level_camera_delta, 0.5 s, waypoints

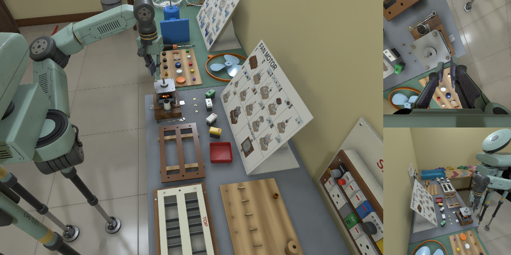R -170 607 845, 1 100 0, -95 0 32, 14. Base. Camera 770, -3 75 66, 100 4 0

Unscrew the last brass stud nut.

R499535500499505501500 B500500500
